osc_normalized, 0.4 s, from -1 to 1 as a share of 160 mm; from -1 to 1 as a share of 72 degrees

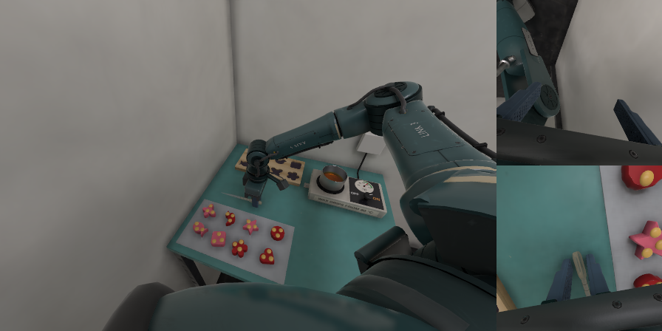R 438 -239 815, -1 0 -100, -69 73 1, 22. L 42 291 546, 58 -4 -81, 51 79 33, 110. Base. Head -27 43. Camera 104 -37 1338, 66 -33 -68, -45 -89 0

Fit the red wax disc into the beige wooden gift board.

[-0.214, -0.001, 0.227, 0.000, -0.001, -0.007, 0.04, 0.000, 0.000, 0.000, 0.000, 0.000, 0.000, -1.00, 0.000, 0.000, 0.000, 0.000, 0.000]
